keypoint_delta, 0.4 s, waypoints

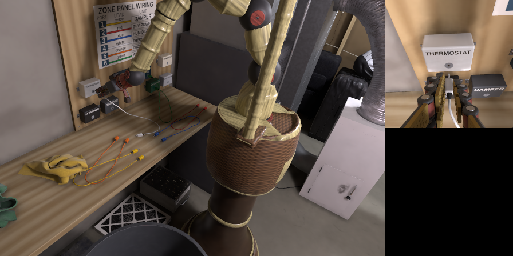R -364 636 1126, -66 60 46, 57 0 82, 13. Base. Camera 1738, 7 58 82, 99 -12 0

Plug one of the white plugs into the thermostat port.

R485499510508501510494501489 B500500500
